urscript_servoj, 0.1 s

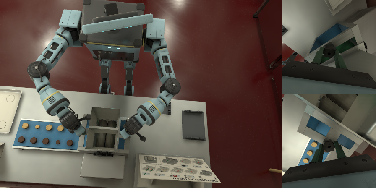R joints 115 24 -99 70 -79 80 -88, 598 -136 267, 0 12 -99, 73 68 8, 35. L joints 103 23 -77 68 -94 93 87, 597 135 266, -3 -13 -99, 68 -73 8, 35. Torso joints 456. Base. Camera 887 139 1506, -41 4 -91, -6 100 7
servoj([2.0101, 0.4175, -1.7192, 1.2231, -1.3718, 1.4010, -1.5423]) # right
rq_move(174) # right
servoj([1.8044, 0.3976, -1.3494, 1.1945, -1.6319, 1.6186, 1.5235]) # left
rq_move(173) # left
set_torso([0.456])
set_base([0.000, 0.000, 0.0000])

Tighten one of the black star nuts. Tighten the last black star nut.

servoj([2.0176, 0.4173, -1.7325, 1.2239, -1.3602, 1.3927, -1.0781]) # right
rq_move(182) # right
servoj([1.8069, 0.4020, -1.3522, 1.2012, -1.6275, 1.6098, 1.0592]) # left
rq_move(180) # left
set_base([0.000, 0.000, 0.0001])
